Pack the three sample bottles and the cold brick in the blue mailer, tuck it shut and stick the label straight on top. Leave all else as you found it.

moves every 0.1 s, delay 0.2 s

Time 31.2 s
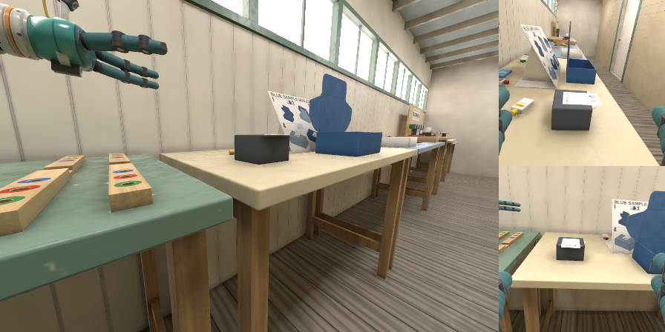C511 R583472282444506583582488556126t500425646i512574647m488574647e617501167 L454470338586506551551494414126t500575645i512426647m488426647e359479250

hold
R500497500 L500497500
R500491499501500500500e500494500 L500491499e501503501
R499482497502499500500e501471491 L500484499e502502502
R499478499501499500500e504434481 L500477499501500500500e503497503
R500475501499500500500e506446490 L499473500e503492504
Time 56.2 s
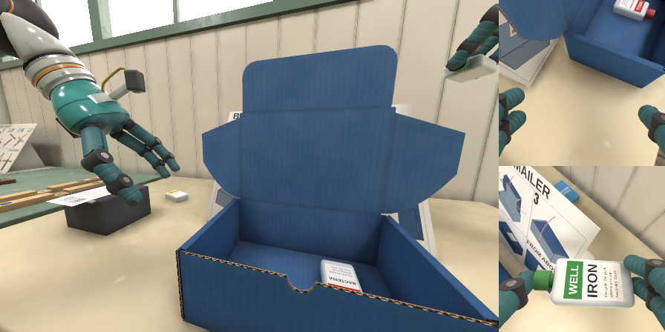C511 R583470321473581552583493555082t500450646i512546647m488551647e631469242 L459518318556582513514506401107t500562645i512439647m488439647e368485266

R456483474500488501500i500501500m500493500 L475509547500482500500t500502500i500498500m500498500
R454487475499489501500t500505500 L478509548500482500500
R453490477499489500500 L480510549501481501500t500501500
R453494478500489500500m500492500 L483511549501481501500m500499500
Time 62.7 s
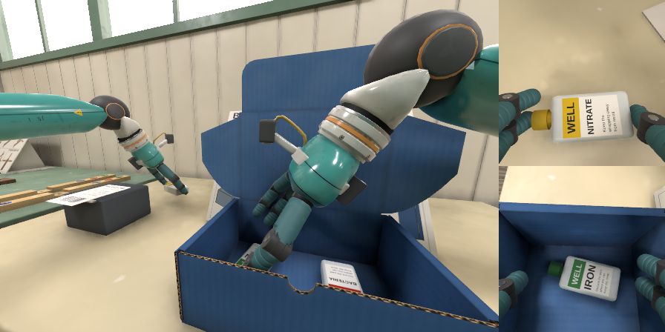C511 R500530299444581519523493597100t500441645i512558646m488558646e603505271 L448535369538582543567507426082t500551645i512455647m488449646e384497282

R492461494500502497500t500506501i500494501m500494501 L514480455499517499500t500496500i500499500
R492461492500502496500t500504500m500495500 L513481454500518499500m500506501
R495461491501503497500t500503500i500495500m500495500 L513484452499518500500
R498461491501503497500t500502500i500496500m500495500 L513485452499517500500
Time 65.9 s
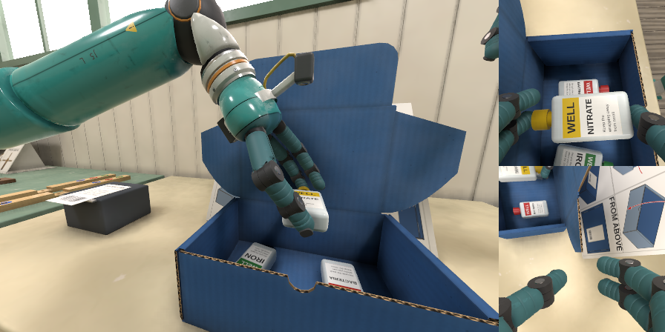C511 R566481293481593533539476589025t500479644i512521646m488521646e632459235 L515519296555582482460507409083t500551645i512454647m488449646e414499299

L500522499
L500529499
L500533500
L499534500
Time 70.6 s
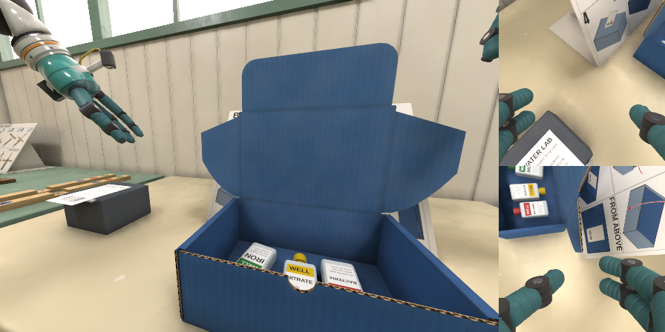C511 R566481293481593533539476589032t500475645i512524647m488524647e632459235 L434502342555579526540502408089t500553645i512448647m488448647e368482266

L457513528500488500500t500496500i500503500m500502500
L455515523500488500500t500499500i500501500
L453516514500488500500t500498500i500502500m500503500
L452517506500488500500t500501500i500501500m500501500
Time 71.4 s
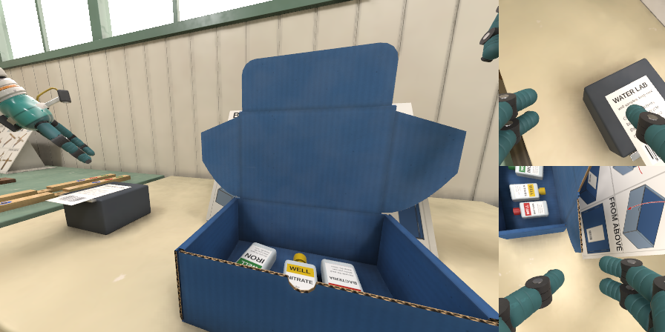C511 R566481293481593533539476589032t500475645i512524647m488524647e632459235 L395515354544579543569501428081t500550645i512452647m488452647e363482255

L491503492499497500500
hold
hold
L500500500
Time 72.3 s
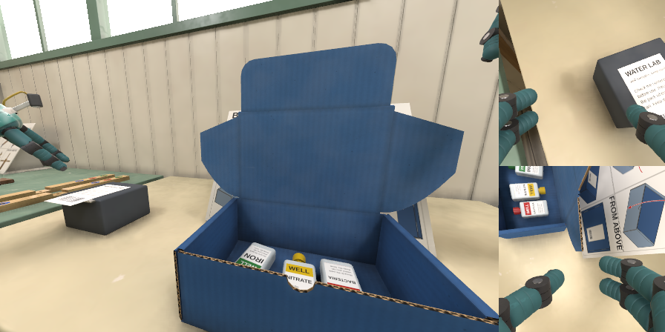C511 R566481293481593533539476589032t500475645i512524647m488524647e632459235 L389517350542579545573500432083t500551645i512451647m488451647e360481250

B497519464
B497522456
B497525450
B496528444
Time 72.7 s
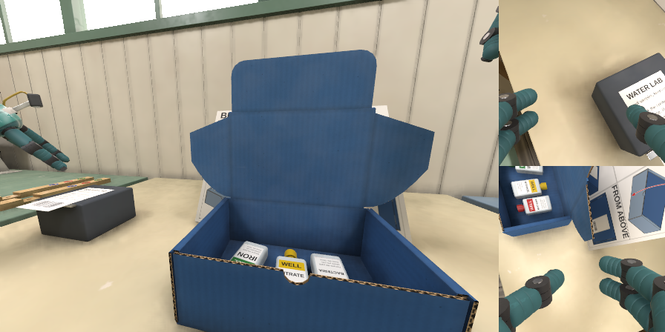C511 R566481293481593533539476589032t500475645i512524647m488524647e632459235 L389517350542579545573500432083t500551645i512451647m488451647e360481250

B496531439
B495533434
B495535430
B496537428
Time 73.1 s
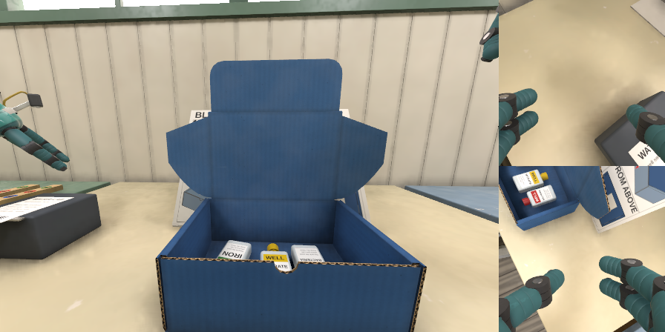C511 R566481293481593533539476589032t500475645i512524647m488524647e632459235 L389517350542579545573500432083t500551645i512451647m488451647e360481250

B496538426
B495538424
B495538423
B496538425
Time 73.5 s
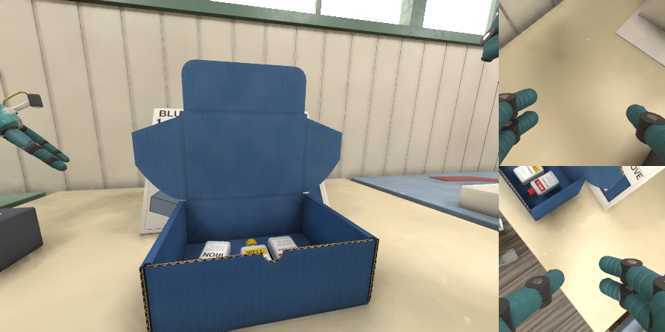C511 R566481293481593533539476589032t500475645i512524647m488524647e632459235 L389517350542579545573500432083t500550645i512451647m488451647e361481250

B496537427
B496536429
B495534432
B495532437
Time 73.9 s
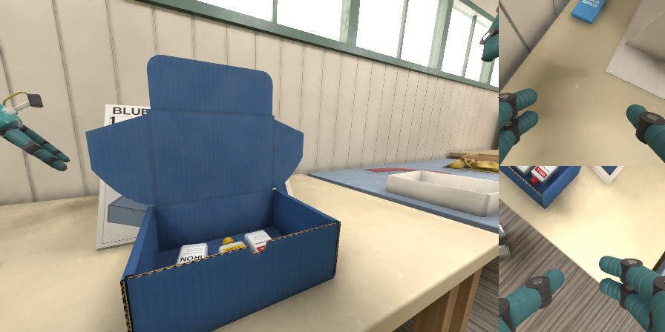C511 R566481293481593533539476589032t500475645i512524647m488524647e632459235 L389517350542579545573500432083t500550645i512451647m488451647e361481250

B496529442
B497526448
B497523454
B497520461
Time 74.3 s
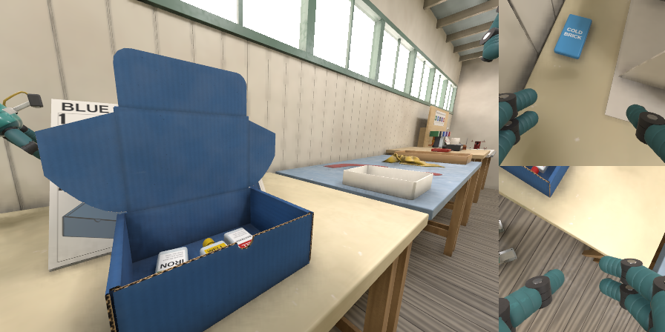C511 R566481293481593533539476589032t500475645i512524647m488524647e632459235 L389517350542579545573500432083t500551645i512451647m488451647e361481250

B497516469
B498511477
B499507485
B499503493
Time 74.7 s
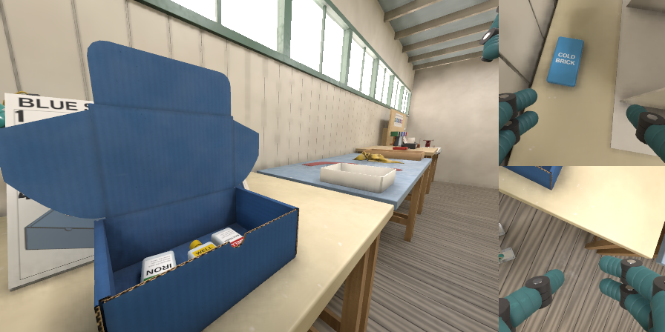C511 R566481293481593533539476589032t500475645i512524647m488524647e633459235 L389517350542579545573500432083t500551645i512451647m488451647e361481250

hold
hold
hold
hold
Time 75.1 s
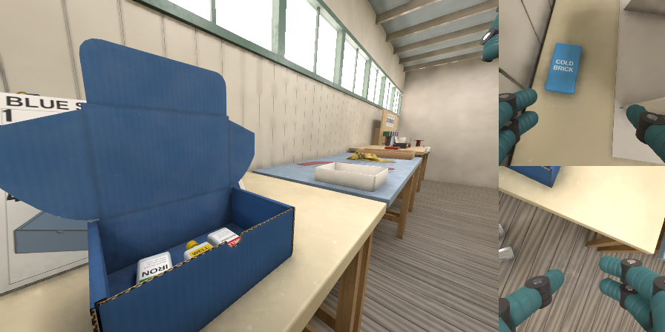C511 R566481293481593533539476589032t500475645i512524647m488524647e632459235 L389517350542579545573500432083t500551645i512451647m488451647e360481250

hold
hold
L503505507501501501500
L506511515501502501500
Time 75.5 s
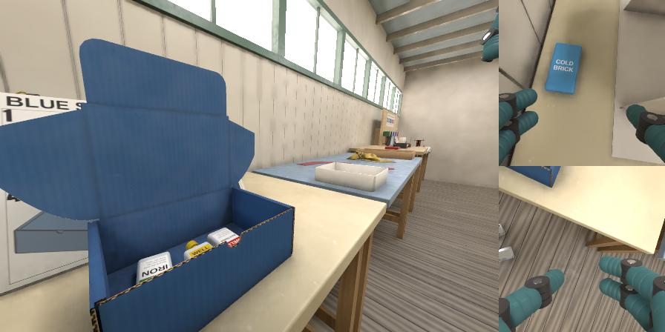C511 R566481293481593533539476589032t500475645i512524647m488524647e632459235 L389517350542579545573500432083t500551645i512451647m488451647e360481250

L509517523502504502500
L512521530503505503500
L514523533503506504500
L513522531503505504500
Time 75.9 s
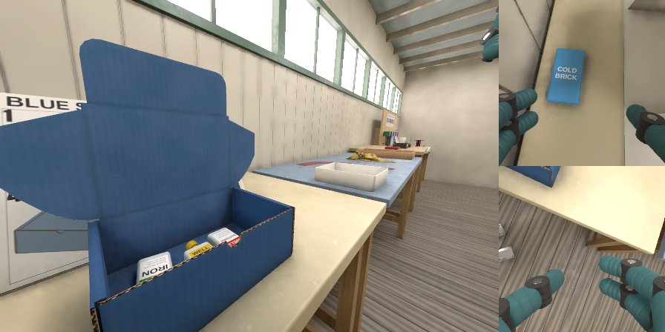C511 R566481293481593533539476589032t500475645i512524647m488524647e632459235 L393524360543579545569504428083t500550645i512451647m488451647e365487259

L511518524503504503500
L507512516
L503506508501501501500
hold
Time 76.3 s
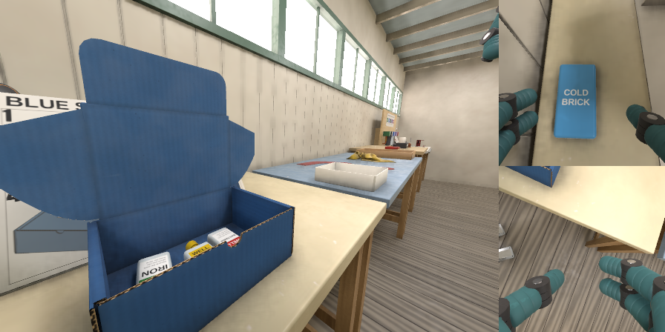C511 R566481293481593533539476589032t500475645i512524647m488524647e632459235 L398532370542579545564509424083t500550645i512451647m488451647e372494270

L500500500
hold
L500501500t500498500i500501500m500501500
L501508504t500499500
L503515507i500501500m500501500
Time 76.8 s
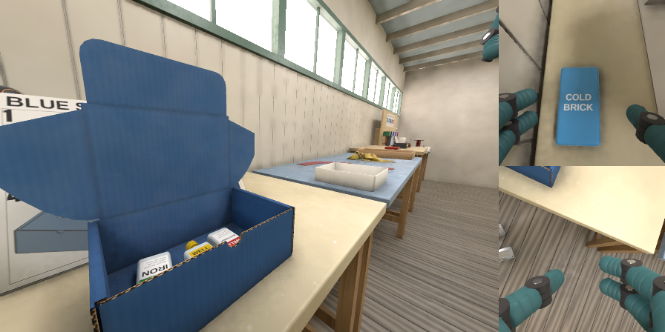C511 R566481293481593533539476589032t500475645i512524647m488524647e632459235 L398532371542579545563510423082t500550645i512451647m488451647e373494270

L504518508t500496500i500503500m500503500
L504517508t500497500i500503500m500503500
L504516507t500498500i500502500m500502500
L504515505t500494500i500505500m500505500
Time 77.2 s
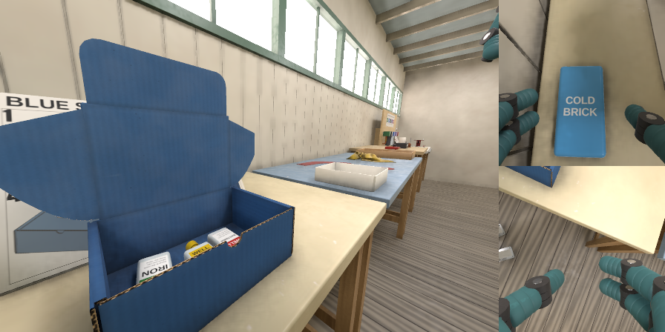C511 R566481293481593533539476589032t500475645i512524647m488524647e632459235 L400539374542579545563510423077t500547645i512453647m488453647e376497273

L504513504t500497500m500505500
L504511504
L503507502t500499500i500501500m500501500
Lt500494500i500504500m500504500
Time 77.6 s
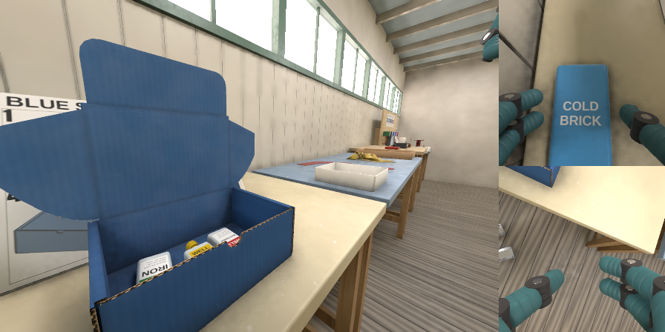C511 R566481293481593533539476589032t500475645i512524647m488524647e632459235 L402545376542579545564510423069t500544645i512457647m488458647e379500275

Lt500490499i500507499m500507499
hold
Lt500487498i500511499m500510499
Lt500488498i500511499m500511499
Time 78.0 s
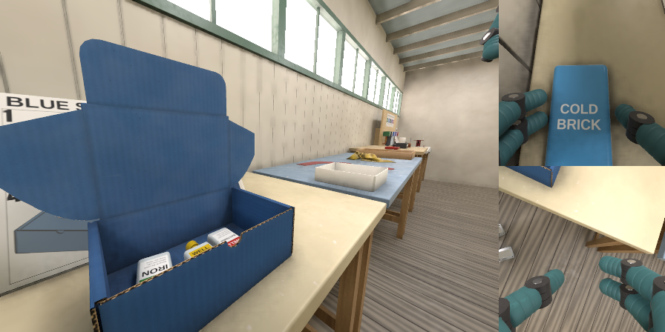C511 R566481293481593533539476589032t500475645i512524647m488524647e632459235 L402546376542579545564510423056t500536645i512463646m488463646e379500275

Lt500488498i500511499m500512499
Lt500488498i500508499m500514498
Lm500515498
Lt500491499i500501500m500513499
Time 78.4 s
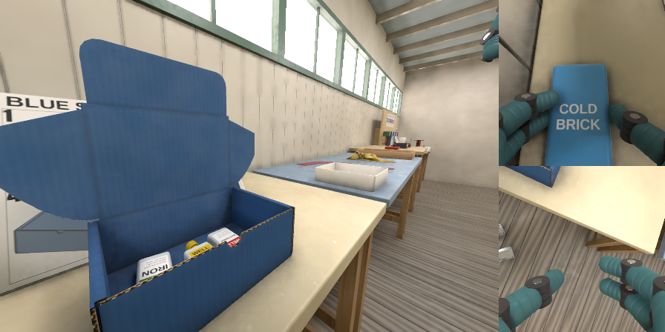C511 R566481293481593533539476589032t500475645i512524647m488524647e632459235 L402546376542579545564510423047t500532645i512474645m488463646e379500275

Lt500494499i500498501m500511499
Lt500496500i500497501m500510499
L500498499t500498500i500495501m500508499
L498491495t500498500
L496481490499499499500t500498500i500496501m500507500
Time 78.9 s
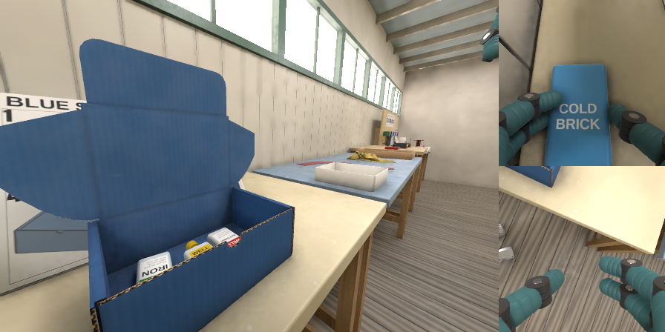C511 R566481293481593533539476589032t500475645i512524647m488524647e632459235 L402546376542579545564510423048t500533645i512473646m488463647e379500275

L494468487498497498500
L491459485498495497500t500495499i500499500m500508499
L485458479498495497500i500501500
L479464472497495497500
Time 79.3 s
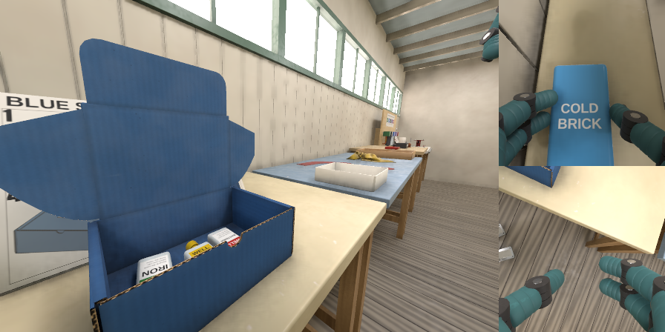C511 R566481293481593533539476589032t500475645i512524647m488524647e632459235 L399533371542579545567507426051t500534646i512470646m488464647e373494270

L477468468497495496500
L479473467497495497500e482479468
L484479473
L489486481m500507499
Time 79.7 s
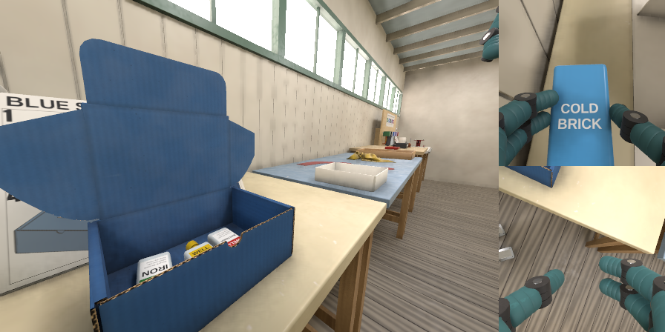C511 R566481293481593533539476589032t500475645i512524647m488524647e632459235 L390519358541579546573501432050t500534646i512471646m488464647e364484257

L495493490500500499500
Lt500496499i500499500
hold
hold
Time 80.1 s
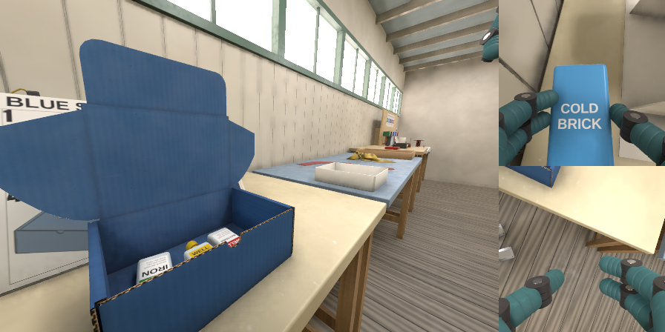C511 R566481293481593533539476589032t500475645i512524647m488524647e632459235 L387515353542579546574500432050t500534646i512471646m488464647e361480252

Lt500494499i500501500m500508499
B499498503
Lt500493499 B498494508
B497490514
Lt500494499 B496487520
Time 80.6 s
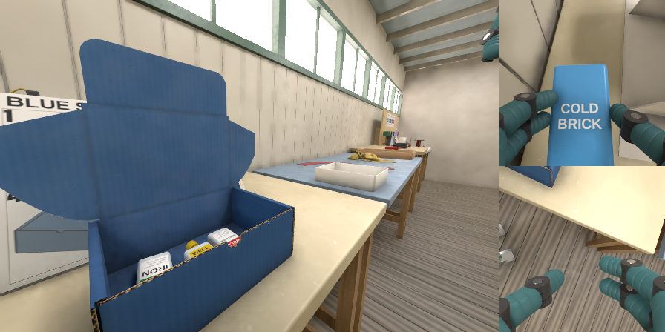C511 R566481293481593533539476589032t500475645i512524647m488524647e633459236 L387515353542579545573500432050t500534645i512471646m488464647e362480251

Lt500495499 B494483526
Lt500496499i500499500m500507499 B493479531
B492476535
B492473539
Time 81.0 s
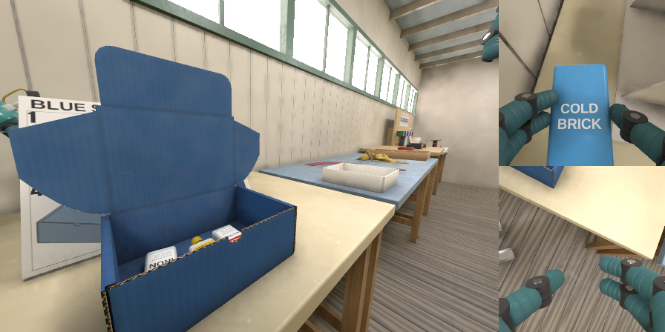C511 R566481293481593533539476589032t500475645i512524647m488524647e633459236 L387515353542579545573500432049t500534646i512471646m488464647e362480250

Lt500495499 B491470544
Lt500494499i500501500m500508499 B490468548
B490466550
Lm500509499 B490464552
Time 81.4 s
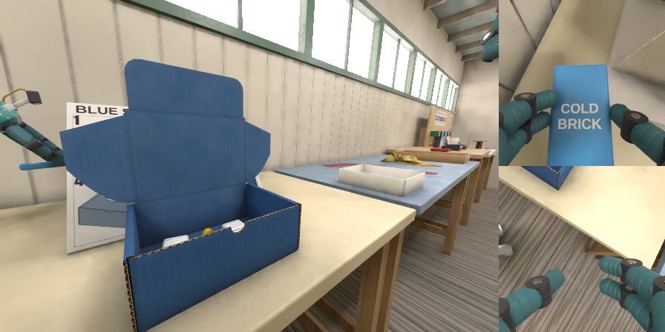C511 R566481293481593533539476589032t500475645i512524647m488524647e633459237 L387515353542579545573500432050t500534645i512471646m488464647e362480249

B489463555
Lm500508499 B489462557
B489461557
Lt500495499m500507499 B488461557
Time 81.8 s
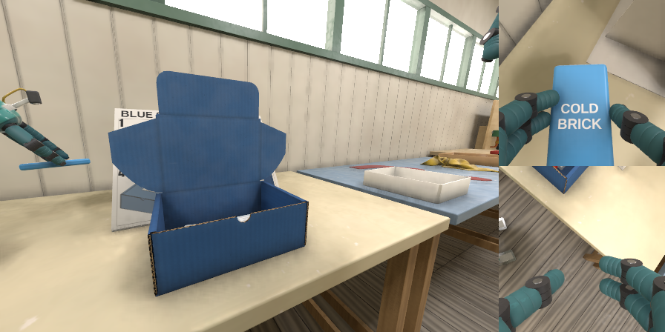C511 R566481293481593533539476589032t500475645i512524647m488524647e633459237 L387515353542579546573500432049t500534645i512471646m488464647e362480248

Li500499500 B488462556
B489462555
B489463554
B490465552
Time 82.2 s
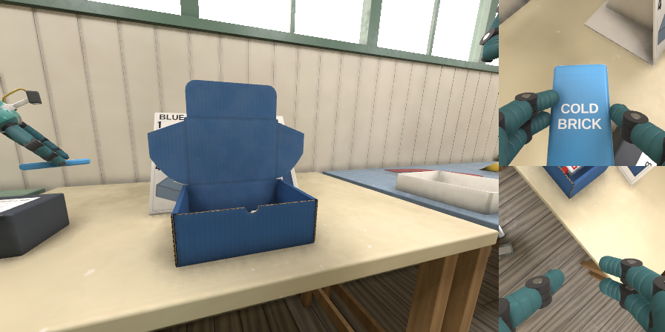C511 R566481293481593533539476589032t500475645i512524647m488524647e633459238 L387515353542578546573500432050t500534645i512471646m488464647e362480249

Lm500508499 B490467549
Lt500494499i500501500 B491469546
B491472542
B492475537
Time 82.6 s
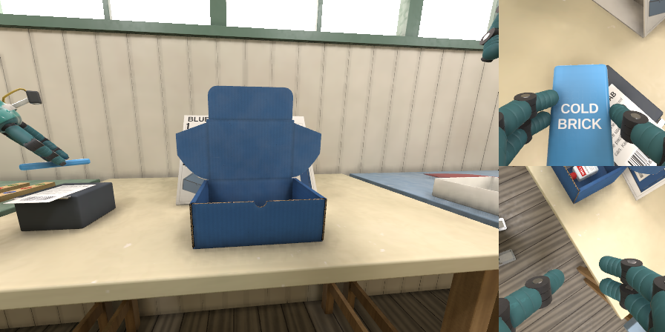C511 R566481293481593533539476589032t500475645i512524647m488524647e633459237 L387515353542578546573500432050t500534645i512471646m488464647e362480249

B493478532
B494481528
B495485523
B496489517
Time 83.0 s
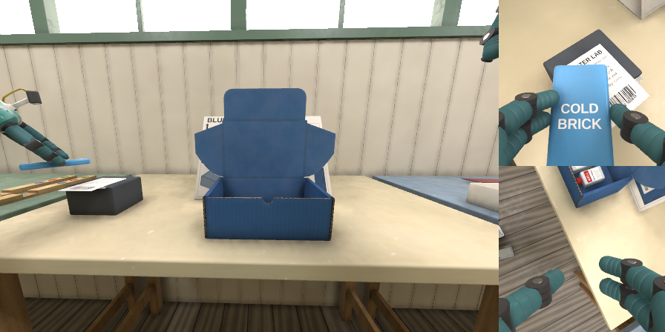C511 R566481293481593533539476589032t500475645i512524647m488524647e633459236 L386515353542578546573500432049t500534645i512471646m488464647e361480251

Lt500495499i500499500m500507499 B497493511
B499496505
hold
hold
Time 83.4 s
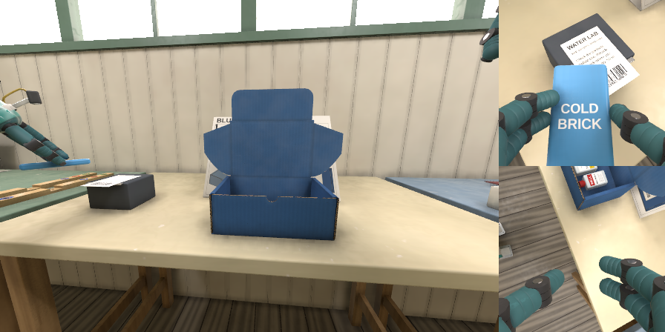C511 R566481293481593533539476589032t500475645i512524647m488524647e632459235 L387515353542579546573500432050t500534645i512471646m488464647e361480252

Lm500508499
Li500501500
Lt500494499
hold
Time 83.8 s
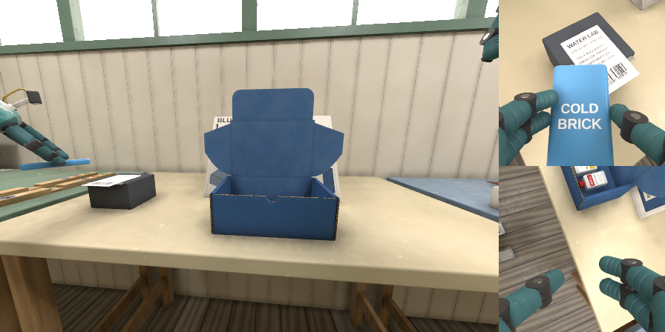C511 R566481293481593533539476589032t500475645i512524647m488524647e632459235 L387515353542579545573500432050t500534645i512471646m488464647e361480252

hold
R498501510 L511501501500502500500
R496503521500499500500 L524502502500505500500
R493505534500497500500 L537504504501508500500
R491505544500496500500 L546505504501510500500t500495499i500499500m500507499
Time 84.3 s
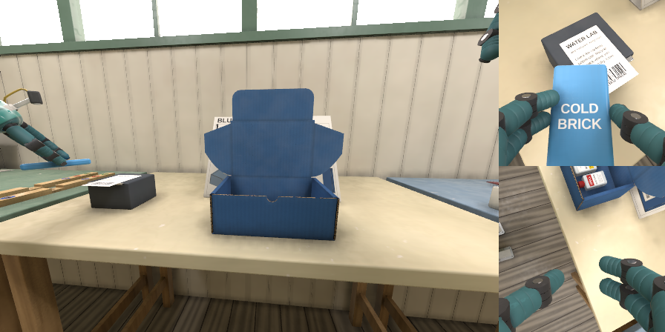C511 R565481296481593533538476589032t500475645i512524647m488524647e631461241 L390516353543579545572500431049t500534645i512472646m488464647e362481254

R490506548500495500500 L552504502501512501500
R490506549500495500500 L553503501501512501500
R490506549501495500500 L553502500501512500500
R490506550501495500500 L553501500501512500500
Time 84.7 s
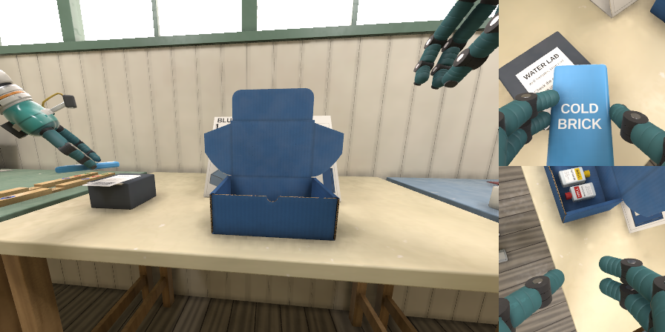C511 R561483315479593531532477592032t500475645i512524647m488524647e623468258 L410517354548579538560502420050t500534645i512471646m488464647e365486261

R490506550501495500500 L553500498501512500500m500508499
R490506550501495500500 L553500496501512500500i500501500
R491505548501495500500 L553499495501512500500t500494499
R493505545501496499500 L553498494502512500500
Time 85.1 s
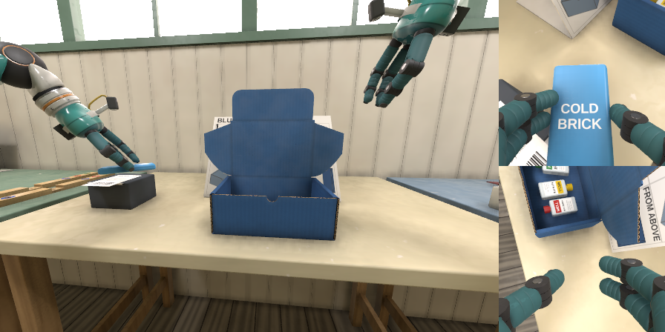C511 R557486336476593529525477594032t500475645i512524647m488524647e611470272 L434518352554578530545504411050t500534645i512471646m488464647e372490270

R495504536 L553497492502511500500
R496503525501499500500 L553497491501511500500
R498501512 L553496492501512501500
L553497493501512501500
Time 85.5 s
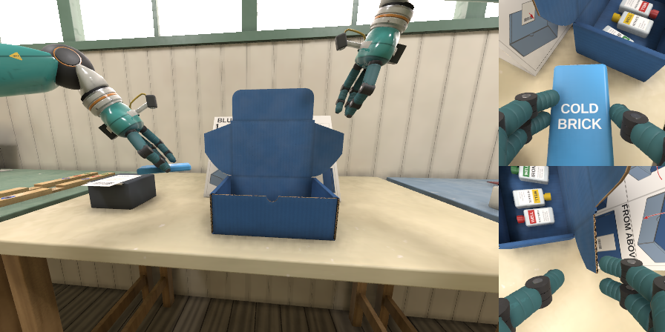C511 R554488354476593528520477595032t500475645i512524647m488524647e601469281 L457517349558578522528506404049t500534645i512472646m488464647e381494280

L553499494501512500500t500495500i500499500m500507499
R500500500 L553501495501512500500
L553502498501512500500
L553503500501512500500t500496499
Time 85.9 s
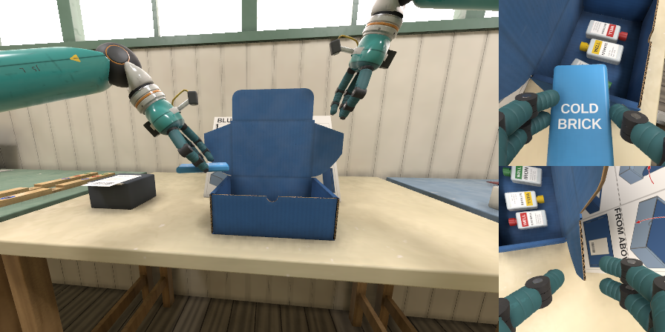C511 R553488356475593528520476595032t500475645i512524647m488524647e600469281 L481516345561578512510507401050t500534646i512471646m488464647e395496291

L552504501501511500500i500499500
L549505502501510501500m500506499
L539505503501508501500m500507499
L527503502501505500500t500495499i500501500
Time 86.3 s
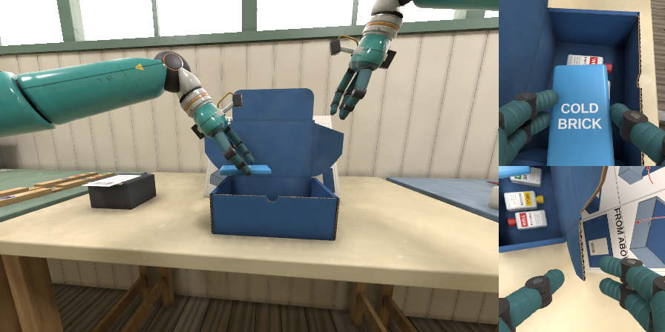C511 R553488356476593528520476595032t500475645i512524647m488524647e600469281 L504518344562579502493509401050t500534646i512471646m488464647e414496300

R500500500 L513501501t500494499m500508499
hold
hold
L499509500
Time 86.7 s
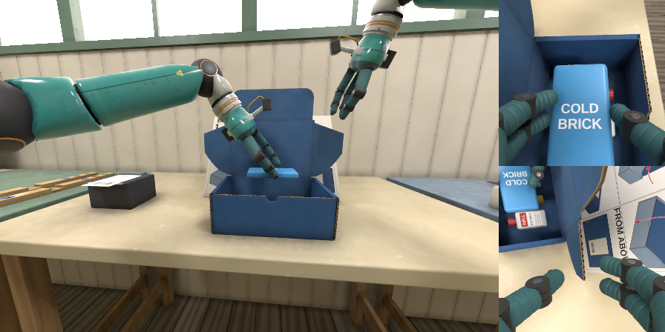C511 R553488356475593528520476595032t500475645i512524647m488524647e600469281 L513519345561579499486509401050t500534646i512471646m488464647e421496302

L500519500
L500528500t500495499m500507499
L500532500
L499530500
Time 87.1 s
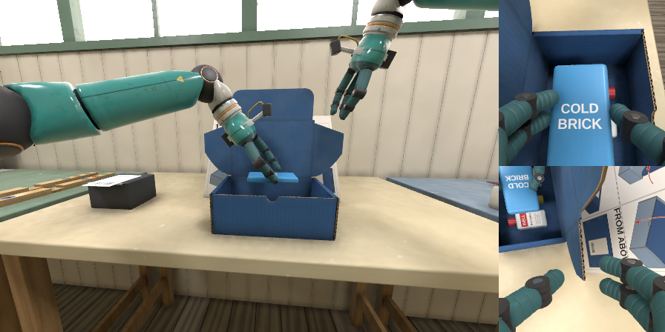C511 R553488356475593528520476595032t500475645i512524647m488524647e600469281 L513525345561579499486510401050t500534646i512471646m488464647e420500301

L499524500i500499500
L499519499
L500515499t500496500m500505500
L500508500t500499500i500501500m500502500
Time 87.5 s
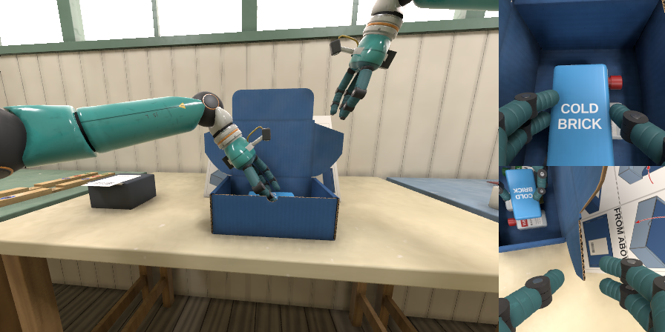C511 R553488356475593528520476595032t500475645i512524647m488524647e600469281 L513537345561579499486509401050t500534646i512471646m488464647e420505299

Lt500501500i500499500m500499500
Lt500502500i500498500m500498500
Lt500503500i500496500m500497500
Lt500504500i500495500m500496500
Lt500507500i500489500m500494500
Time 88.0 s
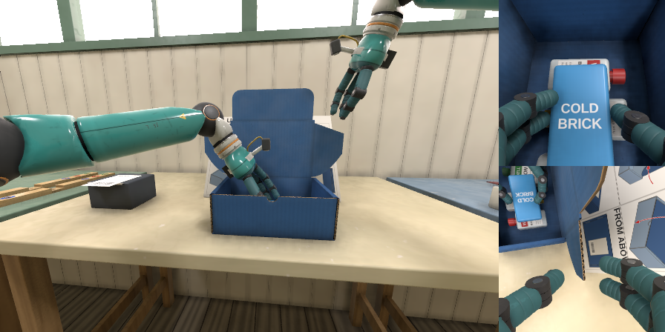C511 R553488356475593528520476595032t500475645i512524647m488524647e600469281 L513540345562579499487510401053t500536646i512470646m488462647e420506298

Lm500497500
hold
hold
hold
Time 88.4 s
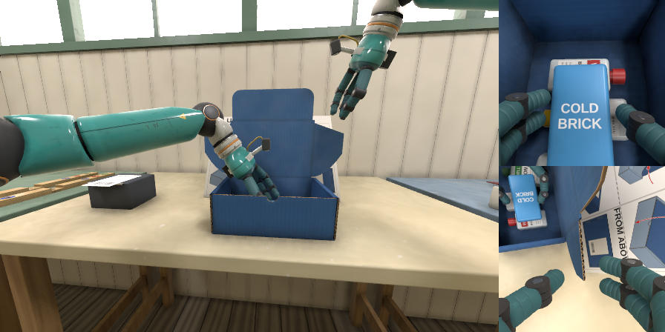C511 R553488356475593528520476595032t500475645i512524647m488524647e600469281 L513540345562579499487510401066t500542646i512460646m488458647e420506298

hold
L500489500
L500476500
L500466500
L499461500501500501500t500497500i500502501m500503500e501484506
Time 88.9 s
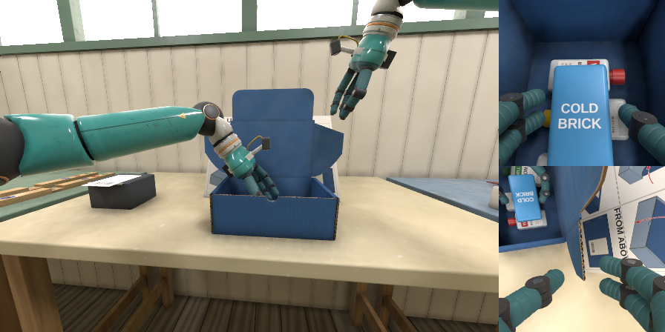C511 R553488356475593528520476595032t500475645i512524647m488524647e600469281 L513536345562579499487510401068t500543646i512459646m488458647e420504299

L492457497502498503500i500503500
L485455494502497505500
L477456493503496507500i500501500m500501500
L472459493503496507500t500495499i500504500m500504499
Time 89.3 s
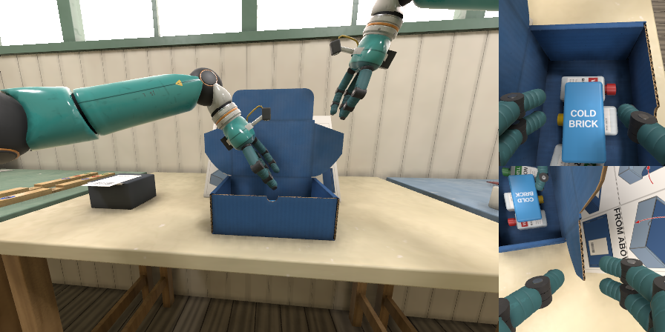C511 R553488356475593528520476595032t500475645i512524647m488524647e600469281 L511519344559581502488511401064t500541646i512460647m488460647e418495302

L468462495503497507500t500497500
L466464498503497507500t500495500i500505500m500505500
L464467503502496507500t500495500i500505500m500505500
L463469509502496507500t500495500i500505500m500505500
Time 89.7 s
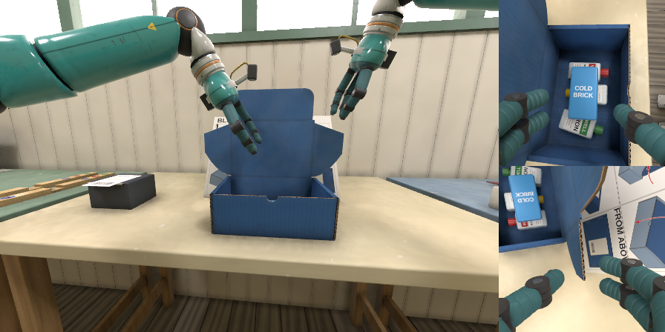C511 R553488356475593528520476595032t500475645i512524647m488524647e600469281 L498502342550586510492516402057t500537645i512463647m488463646e410483302

L464474519503497507500t500495500i500505500m500505500
L466479528503497507500t500495500i500505500m500505500
L473487537503496507500t500495500i500505500m500505500
L480493541503496507500t500495500i500505500m500505500
